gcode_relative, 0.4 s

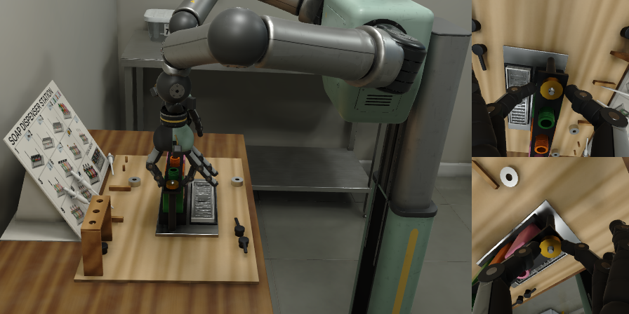R 505 -123 153, 0 0 -100, -59 -81 0, 22, tips 0 -21 144, 23 79 145, 0 19 146, -23 79 145. L 504 127 156, 0 0 -100, 100 6 0, 36, tips 0 28 145, 23 -96 135, 0 -26 146, -23 -99 132. Base. Camera 455 1258 764, -8 -90 -43, -100 6 6

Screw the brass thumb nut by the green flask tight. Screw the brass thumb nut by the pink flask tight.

T1 G91 G1 X0.0 Y0.0 Z0.0 A0.0 B0.0 C0.0 S7.9
T2 G91 G1 X0.2 Y-0.5 Z-2.0 A0.2 B0.1 C44.5 S35.6
T2 M100 (ring) 0.0 -1.9 -1.0
